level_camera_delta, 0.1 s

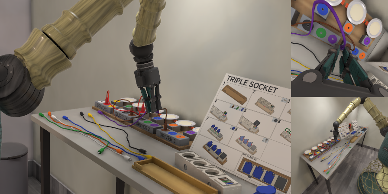R 48 460 1742, 23 97 -2, 73 -19 -65, 12. Camera 1422, 1 24 97, 100 -4 0

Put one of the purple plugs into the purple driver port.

R493511519516510496488
